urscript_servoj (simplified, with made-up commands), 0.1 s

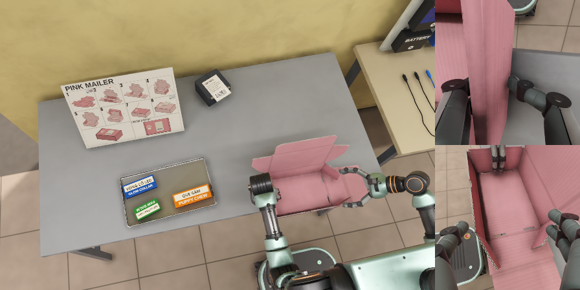R joints -18 10 125 53 -83 20, 373 -98 936, 25 72 -65, 97 -23 12, 105, tips 0 -61 146, 12 61 147, -12 61 147. L joints 2 -3 99 11 -103 -89, 417 171 819, -4 -23 -97, 1 97 -23, 3, tips 0 6 141, 12 -13 146, -12 -13 146. Torso joints 788. Base. Camera 145 444 2185, 37 -9 -93, -21 -98 1
right: servoj([-0.3073, 0.1660, 2.1751, 0.9301, -1.4459, 0.3444])
right: rq_move(42)
right: set_thumb([0.000, -0.061, 0.146])
right: set_index([0.012, 0.061, 0.147])
right: set_middle([-0.012, 0.061, 0.147])
left: servoj([0.0287, -0.0454, 1.7286, 0.1887, -1.7919, -1.5483])
left: rq_move(250)
left: set_thumb([0.000, 0.006, 0.141])
left: set_index([0.012, -0.013, 0.146])
left: set_middle([-0.012, -0.013, 0.146])
set_torso([0.788])
set_base([0.000, 0.000, 0.0000])

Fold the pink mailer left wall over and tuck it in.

right: servoj([-0.2397, 0.0865, 2.1192, 0.8723, -1.5352, 0.2867])
right: rq_move(53)
right: set_thumb([0.000, -0.060, 0.146])
right: set_index([0.012, 0.058, 0.147])
right: set_middle([-0.012, 0.057, 0.147])
left: servoj([0.0293, -0.0496, 1.7220, 0.1839, -1.7875, -1.5490])
left: rq_move(255)
left: set_thumb([0.000, -0.010, 0.132])
left: set_index([0.012, 0.004, 0.138])
left: set_middle([-0.012, 0.006, 0.137])
set_base([0.000, 0.000, 0.0001])
